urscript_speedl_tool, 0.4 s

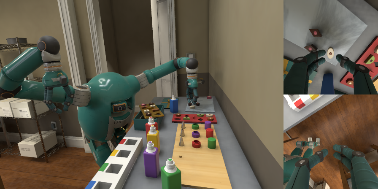R -328 181 631, 0 100 0, -65 0 -76, 12, tips 0 -15 145, 12 14 146, -12 14 147. L 295 321 1034, 0 100 -1, 17 -1 -98, 27, tips 0 22 146, 12 -21 147, -12 -21 147. Base. Camera 378, -2 23 97, 100 9 0

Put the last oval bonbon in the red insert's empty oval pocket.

speedl(in_tool([0.000, 0.000, 0.000, 0.00, 0.00, 0.00]), a=5) # right
rq_move(232) # right
set_thumb([0.000, 0.000, 0.000]) # right
set_index([0.000, 0.000, 0.000]) # right
set_middle([0.000, 0.000, 0.000]) # right
speedl(in_tool([-0.002, -0.001, 0.053, 0.00, 0.00, 0.00]), a=5) # left
rq_move(197) # left
set_thumb([0.000, 0.000, 0.000]) # left
set_index([0.000, 0.000, 0.000]) # left
set_middle([0.000, 0.000, 0.000]) # left
set_base([0.000, 0.000, 0.000])
